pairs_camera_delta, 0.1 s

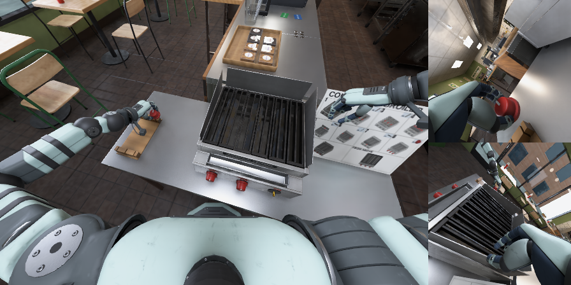R 371 -74 431, 0 49 87, -82 -50 28, 6, tips 13 26 105, 13 53 106, 5 37 62, -8 34 55. L -289 -137 677, 8 11 99, -37 93 -7, 27, tips 12 -20 104, 20 -60 106, 5 -59 105, -8 -36 47. Base. Head 0 60. Camera 1386, 0 -49 -87

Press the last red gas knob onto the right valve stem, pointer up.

R: position x=+1 y=+1 z=-1 grip=-1 thumb thumb_x=+0 thumb_y=+0 thumb_z=+0 index index_x=-1 index_y=+0 index_z=-1 middle middle_x=+0 middle_y=+0 middle_z=+0 ring ring_x=+0 ring_y=+0 ring_z=+0 | L: position x=+1 y=+0 z=-2 rotation rx=+0.1 ry=-0.1 rz=+0.0 grip=-15 thumb thumb_x=+1 thumb_y=-10 thumb_z=-3 index index_x=-1 index_y=+8 index_z=-1 middle middle_x=+0 middle_y=+3 middle_z=+0 ring ring_x=+0 ring_y=+0 ring_z=+0 | base forward=-48 left=-36 turn_left=+1.7
